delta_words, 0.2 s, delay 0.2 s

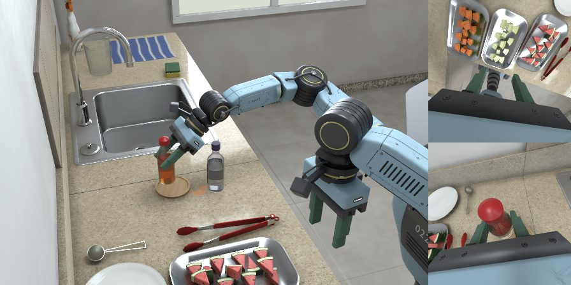R -144 749 1041, -70 65 -31, -40 0 92, 44. L 197 571 589, 1 100 -2, -43 2 90, 56. Camera 1841, 0 55 83, 100 0 0

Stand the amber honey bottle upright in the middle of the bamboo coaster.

R right 19 up 6 away 43 ccw 21 close 10 L right 0 tipaway 0
